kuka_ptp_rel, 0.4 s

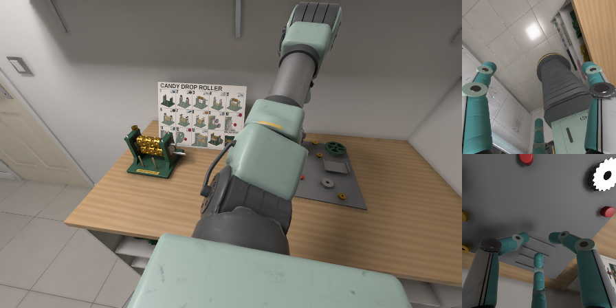R joints 25 123 -117 83 -14 43 74, -92 -728 79, -1 0 -100, 99 -13 -1, 38, tips 0 -27 146, 23 14 146, -24 13 146. L joints 129 10 -94 75 -99 129 -69, 450 11 434, 0 0 -100, 0 -100 0, 142, tips 0 82 147, 71 -41 147, -71 -41 147. Torso joints 399. Base. Head -80 42. Camera 35 -86 581, 13 -73 -67, -98 -18 0

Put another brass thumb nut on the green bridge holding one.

R: PTP_REL {A1 -0.33, A2 0.06, A3 0.31, A4 0.25, A5 0.00, A6 -0.18, A7 0.23}
R: GRIP(38.0)
L: PTP_REL {A1 -0.10, A2 0.01, A3 -0.15, A4 -0.24, A5 -0.03, A6 -0.01, A7 -0.29}
SET_base({forward -102.2, left -19.1, turn_left 0.01})
